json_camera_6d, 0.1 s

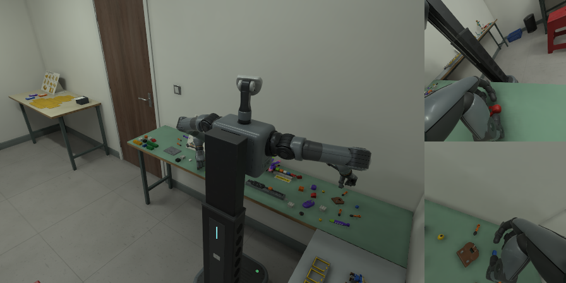R 795 271 1566, -1 89 46, 89 -21 41, 13, tips 17 26 107, 26 67 109, 6 44 75, -13 41 67. L -102 204 2014, 1 90 44, -18 -44 88, 14, tips 17 -25 106, 26 -68 108, 6 -44 75, -13 -40 66. Base. Camera 1889, 0 -89 -46
{"right": {"position": [0.795, 0.271, 1.566], "rotation": [-0.462, -0.410, 0.787, 0.887, -0.206, 0.413], "gripper": 0.013, "thumb": [0.017, 0.026, 0.107], "index": [0.026, 0.067, 0.109], "middle": [0.006, 0.044, 0.075], "ring": [-0.013, 0.041, 0.067]}, "left": {"position": [-0.102, 0.204, 2.014], "rotation": [-0.983, 0.090, -0.161, -0.184, -0.436, 0.881], "gripper": 0.014, "thumb": [0.017, -0.025, 0.106], "index": [0.026, -0.068, 0.108], "middle": [0.006, -0.044, 0.075], "ring": [-0.013, -0.040, 0.066]}, "base": [0.000, 0.000, 0.000]}

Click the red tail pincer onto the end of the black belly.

{"right": {"position": [0.794, 0.271, 1.567], "rotation": [-0.462, -0.409, 0.787, 0.887, -0.205, 0.413], "gripper": 0.013, "thumb": [0.017, 0.025, 0.108], "index": [0.026, 0.067, 0.109], "middle": [0.006, 0.044, 0.075], "ring": [-0.013, 0.041, 0.067]}, "left": {"position": [-0.102, 0.210, 2.016], "rotation": [-0.983, 0.092, -0.159, -0.184, -0.430, 0.884], "gripper": 0.015, "thumb": [0.017, -0.024, 0.108], "index": [0.026, -0.068, 0.109], "middle": [0.006, -0.044, 0.075], "ring": [-0.013, -0.040, 0.067]}, "base": [0.000, 0.000, 0.000]}
